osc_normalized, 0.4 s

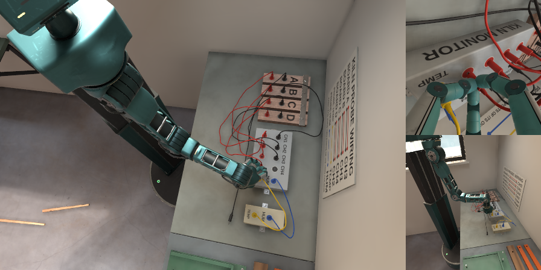R 414 197 80, 1 67 -74, 1 74 67, 1, tips 0 -2 150, 11 6 151, -10 6 151. Base. Camera 550 -42 1247, -33 15 -93, 70 70 -14

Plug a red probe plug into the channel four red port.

[-0.002, -0.005, -0.066, 0.000, 0.000, 0.000, 0.70, 0.000, 0.000, 0.000, 0.000, 0.000, 0.000, 0.000, 0.000, 0.000, 0.000, 0.000, 0.000]
